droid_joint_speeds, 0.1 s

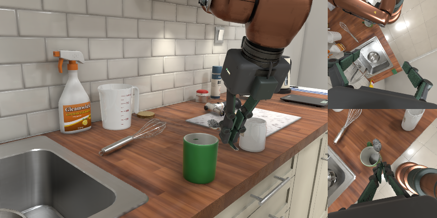R joints 67 37 -79 108 -117 107 161, 399 -154 127, 9 -43 -90, -98 -22 0, 7. L joints 109 28 -56 67 104 -115 69, 589 -11 588, 0 0 -100, 0 100 0, 138. Torso joints 610. Camera 551 393 317, -2 -97 -25, -100 2 2

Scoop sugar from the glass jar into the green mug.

[0.05, -0.14, 0.02, -0.22, -0.03, -0.05, -0.13, 1.00, 0.00, 0.01, 0.00, 0.01, 0.00, 0.00, 0.00, 0.00, 0.000]
